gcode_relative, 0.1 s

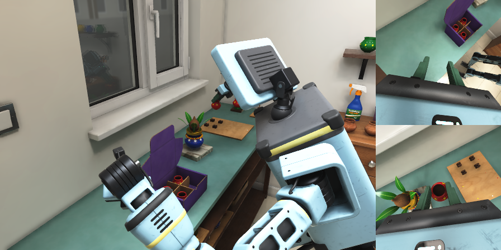R 407 -540 265, 54 -37 -75, -56 -83 0, 35. L 550 340 262, 19 -62 -76, -96 -29 0, 44. Base. Camera 282 919 752, 18 -90 -40, -98 -19 0

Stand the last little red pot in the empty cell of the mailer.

T1 G91 G1 X4.5 Y20.2 Z9.6 A0.1 B-0.7 C1.1 S21.7
